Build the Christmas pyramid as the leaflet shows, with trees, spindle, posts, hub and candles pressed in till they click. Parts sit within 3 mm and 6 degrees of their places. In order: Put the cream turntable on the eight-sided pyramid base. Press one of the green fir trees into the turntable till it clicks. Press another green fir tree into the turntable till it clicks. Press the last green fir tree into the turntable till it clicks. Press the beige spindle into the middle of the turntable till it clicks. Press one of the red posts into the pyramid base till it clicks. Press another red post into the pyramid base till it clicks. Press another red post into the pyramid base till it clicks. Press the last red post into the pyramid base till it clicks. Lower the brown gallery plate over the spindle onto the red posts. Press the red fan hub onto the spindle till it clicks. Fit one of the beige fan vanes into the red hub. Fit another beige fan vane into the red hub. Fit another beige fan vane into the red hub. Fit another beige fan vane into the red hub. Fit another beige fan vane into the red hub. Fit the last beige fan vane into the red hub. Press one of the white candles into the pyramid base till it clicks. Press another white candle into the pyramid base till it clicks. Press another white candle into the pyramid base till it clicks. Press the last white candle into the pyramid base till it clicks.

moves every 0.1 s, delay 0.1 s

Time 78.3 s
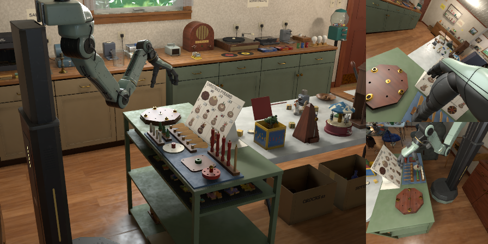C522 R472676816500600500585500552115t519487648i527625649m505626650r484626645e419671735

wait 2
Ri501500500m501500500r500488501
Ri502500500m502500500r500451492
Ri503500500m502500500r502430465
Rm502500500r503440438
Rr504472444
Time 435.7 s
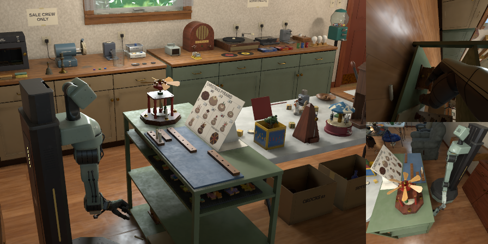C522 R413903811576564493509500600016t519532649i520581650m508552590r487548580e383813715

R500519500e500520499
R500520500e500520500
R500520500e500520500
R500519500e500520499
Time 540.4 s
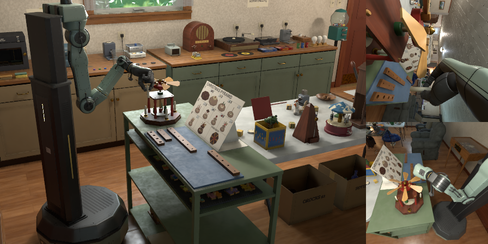C522 R449683817516552416597477505000t519542648i522568650m508553576r486551567e355713825

R476487542499500500500
R475489544499499501500
R475492546500497501500
R476497547501494502500
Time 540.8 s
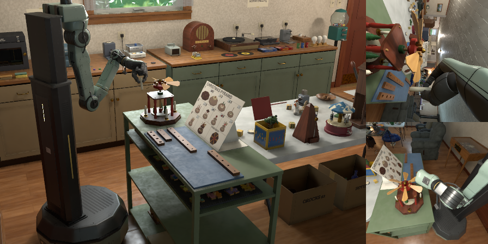C522 R437677836519551416597475507000t519542648i522568650m508553576r486551567e359712831

R478503547501492502500
R482510547502490503500
R489517547504488504500
R497523545505487505500
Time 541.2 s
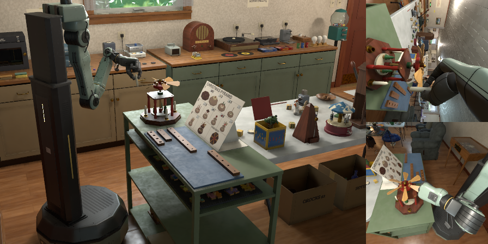C522 R428679857530554421595476520000t519542648i522568650m508553576r486551567e358712837

R505529541505486506500
R512535536505486506500
R519538530505487506500
R525539524505488506500
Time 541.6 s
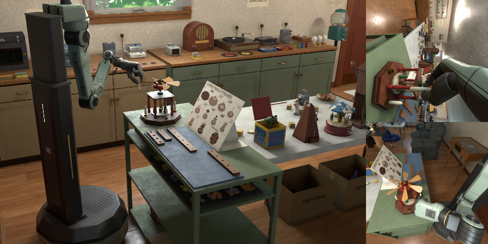C522 R430690873539560430592480535000t519542648i522568650m508553576r486551567e356712837

R530540518505489507500
R534541510504490506500
R534539501504492505500
R532534492503494504500
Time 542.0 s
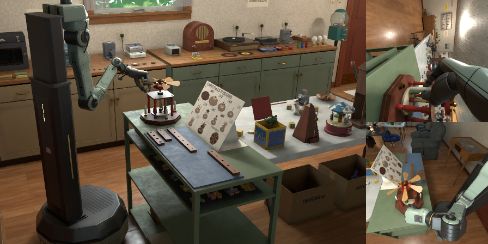C522 R442707881543567440587486547000t519542648i522568650m508553576r486551567e357712833

R526526487502496502500t505527490m500501499r500501500
R517517487
R509509490
R504504495
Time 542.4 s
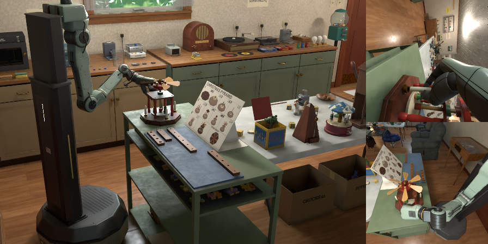C522 R454719877544570444585488551000t520542648i522568650m508554576r486552567e356713829

hold
hold
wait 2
R500503499
R501505499499500501500
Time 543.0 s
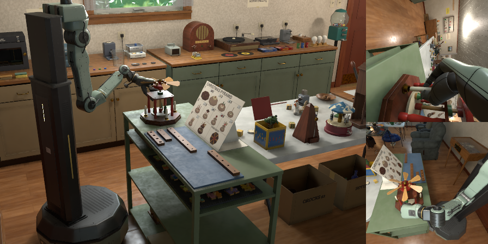C522 R454719876544570444585488551000t520542648i522568650m508554576r486552567e355713828

hold
hold
hold
hold
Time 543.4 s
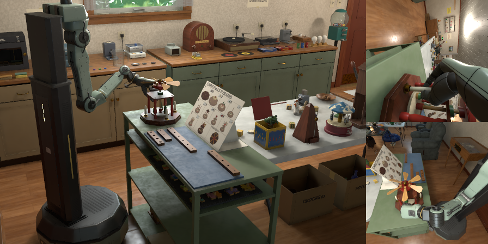C522 R455721876543570444585489552000t520542648i522568650m508554576r486552567e355713828

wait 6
R500501500
hold
R500502500
R500502500
R500502500
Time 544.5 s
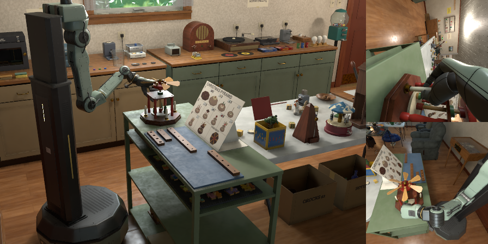C522 R455721876543570444585489552000t520542648i522568650m508554576r486552567e355713828

R500502500
R500503500
hold
R500502500
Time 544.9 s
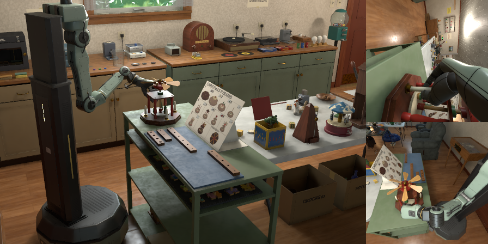C522 R455722876543570444585489552000t520542648i522568650m508554576r486552567e355713828

R500503500
R500505500
R500504500
R500502500
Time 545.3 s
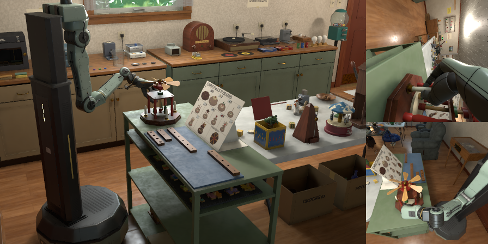C522 R455724876543570444585489552000t520542648i522568650m508554576r486552567e355713827

hold
hold
Rt506529488i505473488
Rt506533486i506469485
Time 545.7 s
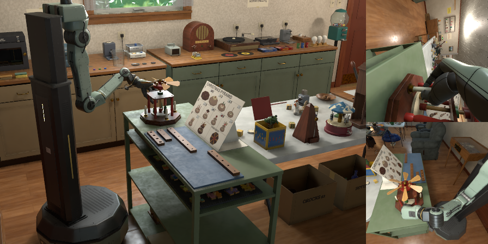C522 R455724876543570444585489552000t520542648i522568650m508554576r486552567e354713827

R500501500t506533485
R500502500
R500504500
R500507500
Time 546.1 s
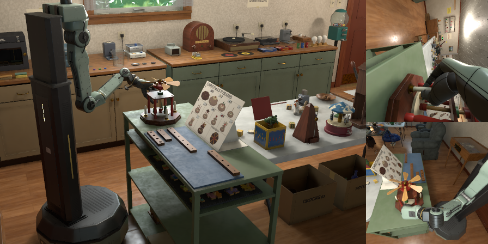C522 R455724876544570444585489552000t520543648i522568650m508554575r486552567e354713827

R500509500
R500510500
R500512499
R500514499t505532486i506467483
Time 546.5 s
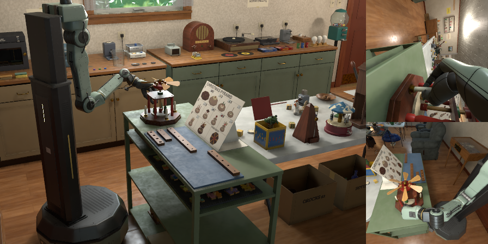C522 R455725876544570444585488551000t518543647i522569650m508554575r486552567e354713827

R501500500500500501500
hold
hold
hold
